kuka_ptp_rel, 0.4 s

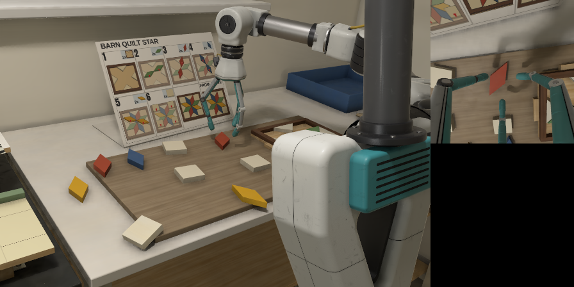R joints 114 41 -97 67 -84 94 -29, 700 -256 843, -2 -2 -100, -58 -81 2, 70, tips 0 -41 200, 36 21 199, -36 21 200. Torso joints 179. Base. Camera -221 446 1316, 74 -53 -41, -56 -83 7

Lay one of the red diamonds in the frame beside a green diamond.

PTP_REL {A1 -0.44, A2 -0.14, A3 0.04, A4 0.10, A5 -0.15, A6 -0.39, A7 -0.40}
GRIP(70.7)
